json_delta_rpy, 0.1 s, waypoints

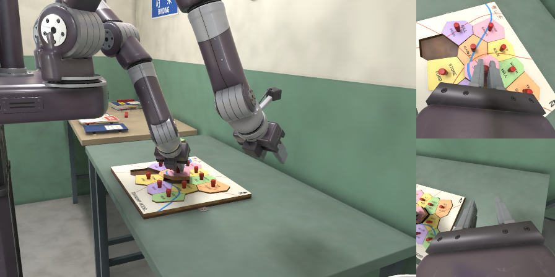R 470 -366 191, 70 33 -64, 43 -90 0, 42. L 374 -18 66, 43 59 -68, 81 -59 0, 13. Base. Camera -36 -1005 431, 45 86 -25, 89 -46 2

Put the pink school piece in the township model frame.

{"right": {"position": {"x": -0.1, "y": 0.1, "z": -0.5}, "rotation": {"roll": 0.1, "pitch": 0.0, "yaw": 0.7}}, "left": {"position": {"x": 0.0, "y": 0.0, "z": -6.0}, "rotation": {"roll": -0.1, "pitch": 0.5, "yaw": -0.5}, "grip": 0.00}, "base": {"forward": -0.1, "left": -0.1, "turn_left": 0.0}}
